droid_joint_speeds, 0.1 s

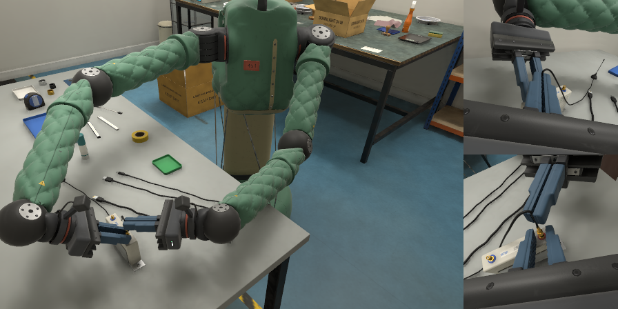R joints 92 43 -102 46 -30 101 -108, 939 -445 91, -31 76 -57, 93 37 0, 16. L joints 63 -17 -33 42 -78 62 -74, 937 -426 126, -10 -99 -5, -99 10 0, 2. Torso joints 524. Camera 1477 -252 689, -82 8 -57, 8 100 2

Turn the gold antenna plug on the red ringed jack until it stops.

[0.01, 0.15, 0.04, 0.23, 0.04, -0.34, 0.26, 1.00, 0.00, 0.00, 0.00, 0.00, 0.00, 0.00, 0.00, 0.97, 0.000]
